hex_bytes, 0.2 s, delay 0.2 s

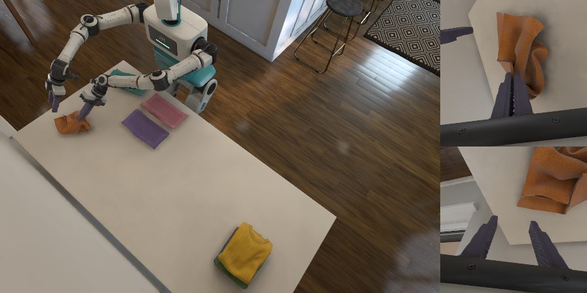R -790 1226 868, -43 87 -25, 50 0 -87, 60. L -649 1264 820, -59 62 -52, 46 79 42, 3. Base. Camera 2128, 8 88 47, 100 -9 0

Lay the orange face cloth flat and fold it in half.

80F82284A7F07DA80988B7C47EC7F97E8882886FF3800800800
